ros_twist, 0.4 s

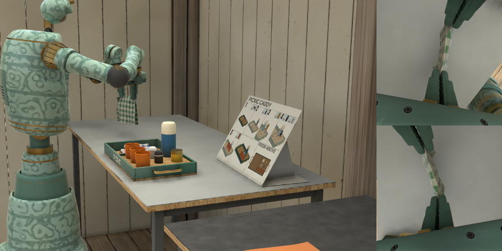R 430 -175 212, 2 21 -98, 95 30 9, 2. L 399 -84 212, 14 -18 -97, -94 -33 -8, 3. Base. Camera -322 -2605 556, 39 90 -19, 92 -39 0

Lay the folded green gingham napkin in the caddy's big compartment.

right_twist: {linear: {x: -0.016, y: -0.032, z: -0.002}, angular: {x: -0.02, y: 0.00, z: -0.42}}
right_gripper: {position: 0.001}
left_twist: {linear: {x: 0.024, y: -0.023, z: -0.002}, angular: {x: -0.02, y: 0.00, z: -0.42}}
left_gripper: {position: 0.001}
cmd_vel: {linear: {x: 0.000, y: 0.000}, angular: {z: 0.000}}
